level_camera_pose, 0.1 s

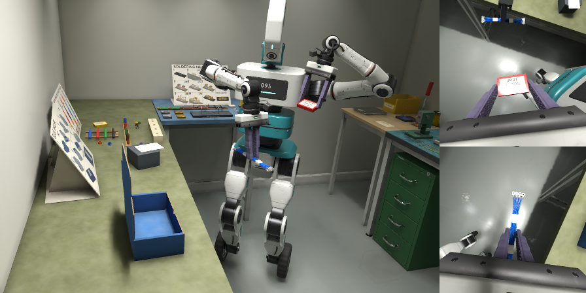R 166 571 1380, 11 98 -17, -85 0 -53, 17. L 415 402 1611, -23 96 -14, -68 -5 73, 83. Base. Camera 1564, 2 36 93, 100 -6 0
R542643595511598483415500447017 L604601653477596486432495573083 B500500500

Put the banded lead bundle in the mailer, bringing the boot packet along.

R541643595511598482415500447012 L604601653477596486432495574077 B512500494
